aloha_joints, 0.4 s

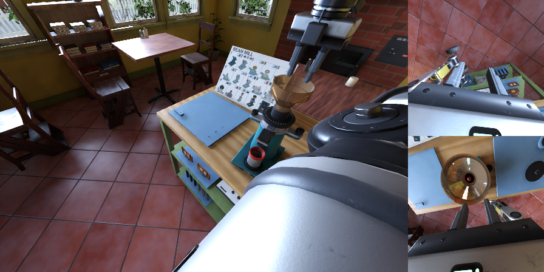R joints 54 124 -40 113 -65 98 -90, 217 -498 1169, 0 -1 -100, -100 0 0, 36. L joints 70 62 -69 124 -96 98 -60, 359 240 1003, -1 0 -100, 87 -50 -1, 52. Torso joints 470. Base. Head -42 47. Camera 99 -53 1343, 51 -46 -73, -67 -74 0
[1.221, 1.082, -1.211, 2.161, -1.677, 1.706, -1.049, 0.47, 0.938, 2.165, -0.705, 1.976, -1.140, 1.711, -1.577, 0.33, 0.470, 0.000, 0.000, 0.000, -0.732, 0.820]

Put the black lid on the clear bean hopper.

[1.221, 1.082, -1.211, 2.161, -1.677, 1.706, -1.049, 0.47, 1.129, 2.346, -1.045, 2.287, -1.210, 1.519, -1.681, 0.40, 0.470, 0.000, 0.000, 0.000, -0.731, 0.820]
